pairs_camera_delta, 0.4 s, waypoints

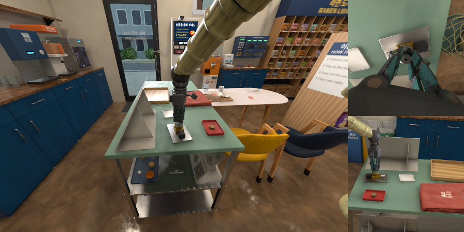R 27 10 634, -1 85 52, -28 50 -82, 23. Camera 442, 0 -86 -51

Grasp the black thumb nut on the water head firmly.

position x=-1 y=+0 z=+0 rotation rx=-0.3 ry=+7.2 rz=+4.2 grip=+15
